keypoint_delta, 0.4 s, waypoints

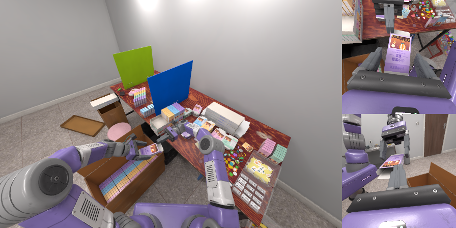R -79 647 408, -80 0 -60, -60 0 80, 0. L -149 633 336, 67 67 31, 41 2 -91, 84. Camera 894, 0 70 72, 100 0 0

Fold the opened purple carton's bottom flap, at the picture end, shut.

R500500500503500496497500504 L510510504499500501498500500
